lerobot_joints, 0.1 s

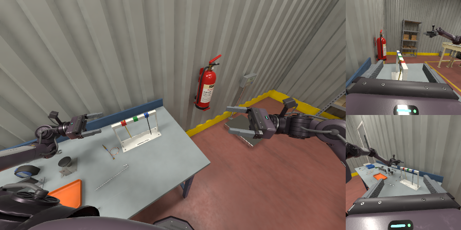R joints 36 56 -23 103 -57 47 -130, 485 -115 1198, 1 100 -7, 100 -1 -1, 110. L joints 11 85 -61 65 84 68 128, 430 473 1085, 54 -84 -1, -84 -54 0, 110. Torso joints 787. Base. Camera 135 22 1503, 71 18 -68, 24 -97 0
{"right_j1.pos": 35.6, "right_j2.pos": 55.8, "right_j3.pos": -22.8, "right_j4.pos": 102.5, "right_j5.pos": -57.2, "right_j6.pos": 46.6, "right_j7.pos": -129.6, "right_grip.pos": 100, "left_j1.pos": 11.1, "left_j2.pos": 85.1, "left_j3.pos": -60.6, "left_j4.pos": 65.3, "left_j5.pos": 84.3, "left_j6.pos": 68.1, "left_j7.pos": 128.1, "left_grip.pos": 100, "t1.pos": 786.8, "forward.pos": 0.0, "left.pos": 0.0, "turn_left.pos": 0.0}

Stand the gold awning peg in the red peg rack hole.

{"done": true}
